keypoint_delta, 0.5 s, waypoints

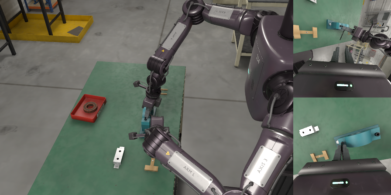R -34 950 968, -22 97 -2, 35 10 93, 5. L 11 834 777, 3 58 81, 5 -82 58, 18. Base. Camera 1076, -3 66 75, 100 4 0

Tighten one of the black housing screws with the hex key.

R507502509508503506463490488 L500500500500500501500500500 B500500500
